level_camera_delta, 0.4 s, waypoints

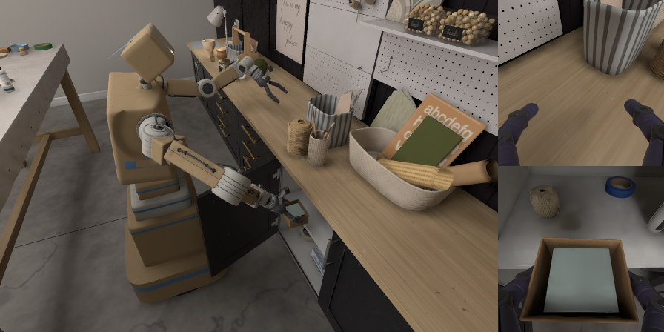R 168 894 843, 71 67 23, 30 0 -95, 92, tips 0 -55 147, 0 54 147. L 146 585 1354, 75 58 -34, -41 0 -91, 107, tips 0 62 146, 0 -62 147. Camera 1428, -2 60 80, 100 3 0

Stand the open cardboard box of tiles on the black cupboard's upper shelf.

R509527502500498499485t500518500i500471498 L500500500500500500500t500500500i500500500
